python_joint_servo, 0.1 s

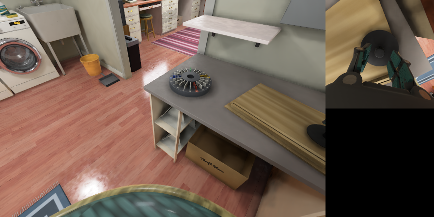R joints 124 53 60 104 108 83 109, 743 -302 837, 0 0 -100, -90 -44 0, 54. Torso joints 395. Camera 138 45 1248, 58 40 -71, 56 -83 -1
arm.servo_j([2.170, 0.917, 1.041, 1.816, 1.893, 1.445, 1.899])
arm.gripper.move(0.054)
torso.move(0.395)

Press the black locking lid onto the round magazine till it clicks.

arm.servo_j([2.167, 0.917, 1.039, 1.817, 1.889, 1.442, 1.900])
